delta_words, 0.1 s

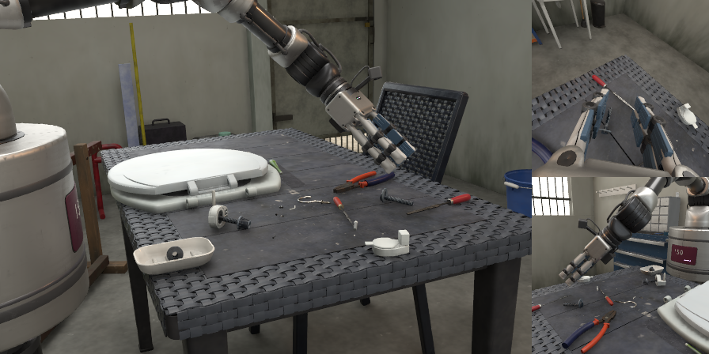R 240 249 1012, 63 69 -37, -51 0 -86, 49. Camera 356, -1 27 96, 100 5 0

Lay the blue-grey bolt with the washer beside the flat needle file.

R left 11 up 20 near 4 tipaway 0 open 36
